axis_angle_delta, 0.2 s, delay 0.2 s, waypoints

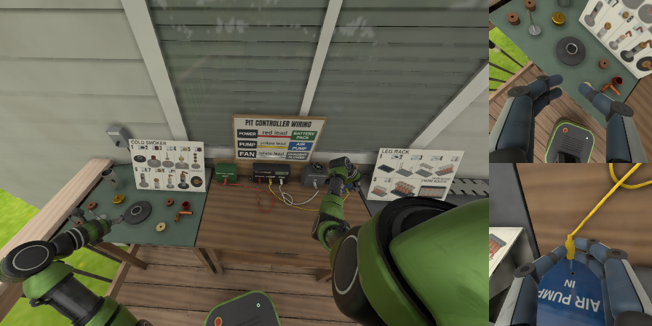R 442 -736 58, -9 -23 -97, 31 92 -25, 9, tips 0 -13 145, 12 13 146, -12 12 147. L 498 368 231, 57 8 -82, 30 -95 12, 23, tips 0 20 145, 12 -20 147, -12 -20 147. Base. Head -17 46. Camera 111 -26 824, 66 -21 -72, -30 -95 0

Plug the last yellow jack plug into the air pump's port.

right position: 0.2 -0.2 -0.2; rotation: -0.05 -0.24 -0.97 0.2; gripper: 0.0; thumb: 0.0 0.6 -0.2; index: 0.0 -0.5 -0.2; middle: 0.0 -0.7 -0.3
left position: 0.0 0.1 0.0; rotation: 0.95 0.32 0.03 0.4; gripper: 2.3; thumb: 0.0 0.0 0.0; index: 0.0 0.0 0.0; middle: 0.0 0.0 0.0
